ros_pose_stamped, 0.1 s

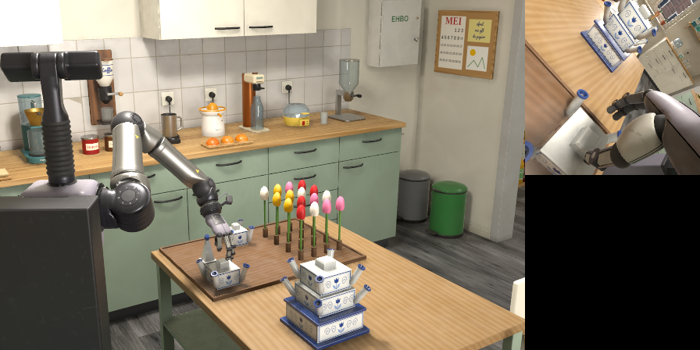R 302 -371 110, 0 0 -100, -87 -50 0, 55, tips 13 6 105, 20 73 105, 5 74 106, -9 34 55. Base. Camera -1342 -463 833, 96 -1 -28, -2 -100 -1
pose: {position: {x: 0.3019, y: -0.3706, z: 0.1096}, orientation: {x: 0.865, y: -0.502, z: -0.001, w: 0.002}}
gripper: {position: 0.0550}
thumb: {thumb_x: 0.0127, thumb_y: 0.0056, thumb_z: 0.1048}
index: {index_x: 0.0201, index_y: 0.0728, index_z: 0.1049}
middle: {middle_x: 0.0052, middle_y: 0.0736, middle_z: 0.1057}
ring: {ring_x: -0.0085, ring_y: 0.0341, ring_z: 0.0554}
base: {forward: 0.0000, left: 0.0000, turn_left: 0.000}

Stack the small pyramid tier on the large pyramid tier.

pose: {position: {x: 0.3082, y: -0.3630, z: 0.1081}, orientation: {x: 0.865, y: -0.502, z: -0.001, w: -0.001}}
thumb: {thumb_x: 0.0126, thumb_y: 0.0052, thumb_z: 0.1048}
middle: {middle_x: 0.0051, middle_y: 0.0737, middle_z: 0.1058}
ring: {ring_x: -0.0085, ring_y: 0.0342, ring_z: 0.0550}
